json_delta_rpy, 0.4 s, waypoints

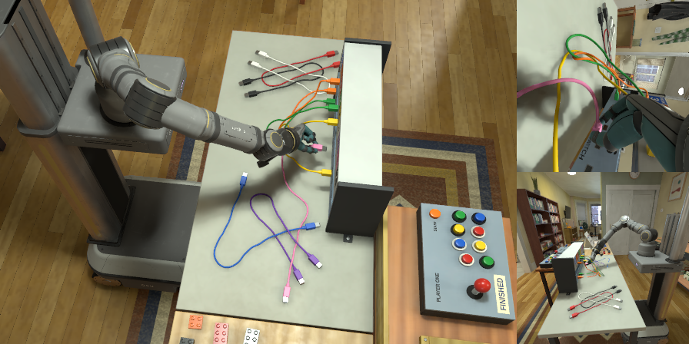R 553 -21 90, 70 1 -71, -1 100 0, 3, tips 13 28 104, 14 51 105, 6 38 53. Base. Camera 491 -824 1262, -6 51 -86, 99 12 0

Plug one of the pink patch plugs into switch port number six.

{"arm": {"position": {"x": 5.3, "y": 0.5, "z": -0.1}, "rotation": {"roll": 0.0, "pitch": -0.1, "yaw": -0.1}, "grip": 0.00, "thumb": {"thumb_x": 1.3, "thumb_y": 9.1, "thumb_z": -3.0}, "index": {"index_x": 1.1, "index_y": -9.2, "index_z": -3.0}, "middle": {"middle_x": 0.0, "middle_y": 0.0, "middle_z": -0.1}}, "base": {"forward": 0.2, "left": 0.1, "turn_left": 0.0}}
